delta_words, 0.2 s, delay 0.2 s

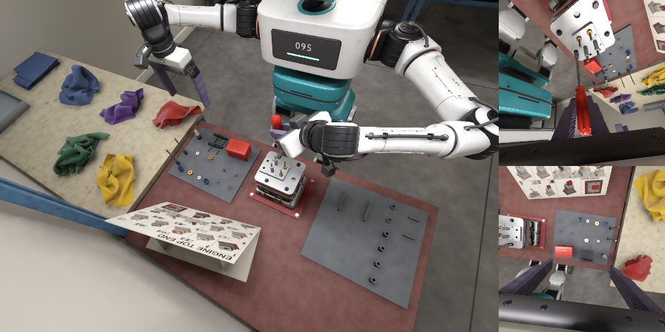R -272 507 536, 0 100 0, -88 0 48, 128. L 3 546 402, -43 66 61, -81 1 -58, 23. Base. Camera 866, -13 88 47, 99 15 0

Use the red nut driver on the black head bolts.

R right 0 L down 6 cw 5 close 8 B500500500
